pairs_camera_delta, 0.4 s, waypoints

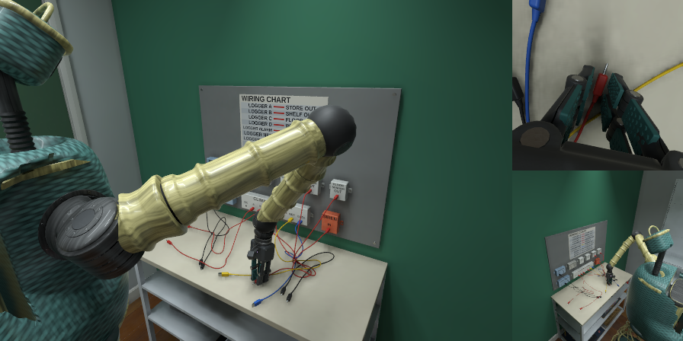R 14 401 1089, -7 96 27, -63 -25 74, 21. Camera 766, -2 -94 -34

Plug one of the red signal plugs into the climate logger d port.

position x=+13 y=+0 z=+10 rotation rx=+0.0 ry=+0.9 rz=+0.4
